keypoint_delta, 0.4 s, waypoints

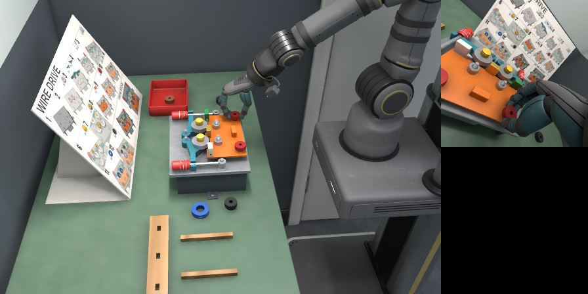R 36 658 882, 1 100 0, -97 1 26, 17, tips 12 24 104, 21 54 106, 6 54 105. Base. Camera 1583, 0 66 76, 100 0 0

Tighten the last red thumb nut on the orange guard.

R500501499471500489528499513t505524491i497488495m499489495 B500500500
